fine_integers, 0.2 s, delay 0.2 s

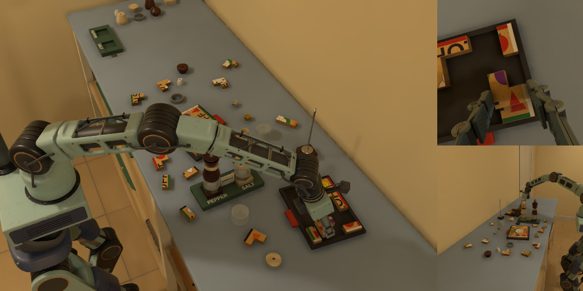R 683 -397 65, 36 -4 -93, -12 -99 0, 51. Base. Camera 92 -926 1135, 31 63 -72, 90 -44 0
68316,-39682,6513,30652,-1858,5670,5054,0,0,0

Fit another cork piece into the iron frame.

68331,-39680,6043,30650,-1849,5659,4574,-3,-2,0
